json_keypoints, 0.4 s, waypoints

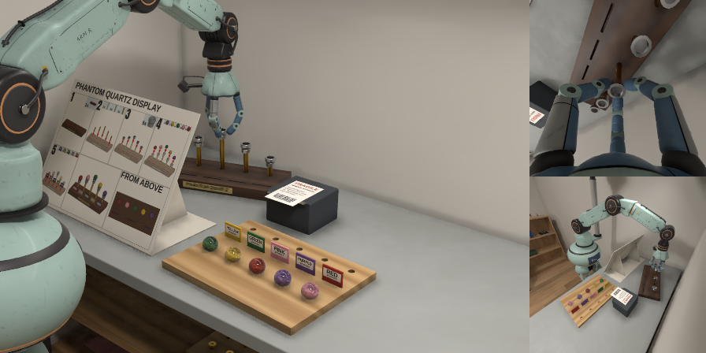R 629 108 132, -2 -4 -100, 94 34 -3, 22, tips 0 -20 146, 16 9 146, -16 9 146. Base. Camera -584 -999 683, 72 58 -38, 63 -78 1
{"arm": {"points": [631.5, 112.9, 251.5, 609.4, 100.5, 132.4, 648.6, 114.6, 131.0], "thumb": [0.0, -19.7, 146.3], "index": [16.1, 9.2, 145.5], "middle": [-16.0, 9.0, 146.0]}, "base": [0.0, 0.0, 0.000]}

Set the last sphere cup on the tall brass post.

{"arm": {"points": [631.4, 112.9, 251.5, 600.2, 97.1, 132.7, 657.8, 117.9, 130.6], "thumb": [0.0, -31.3, 146.3], "index": [26.9, 15.9, 145.9], "middle": [-27.0, 14.8, 146.4]}}
